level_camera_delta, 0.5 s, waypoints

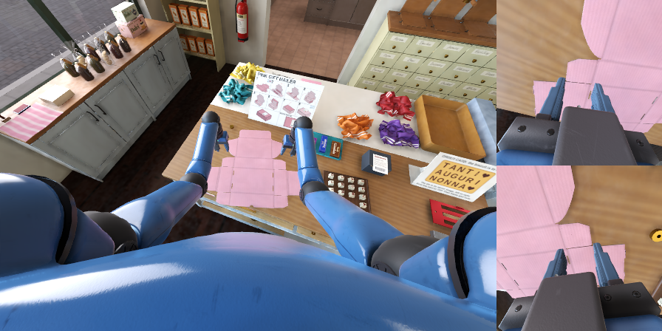R 214 767 504, -11 99 1, 99 11 -7, 45. L -142 767 530, 10 99 -1, 99 -10 -7, 45. Base. Camera 885, 0 88 48, 100 0 0

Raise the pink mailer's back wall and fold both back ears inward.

R499550500 L499550500 B500500500
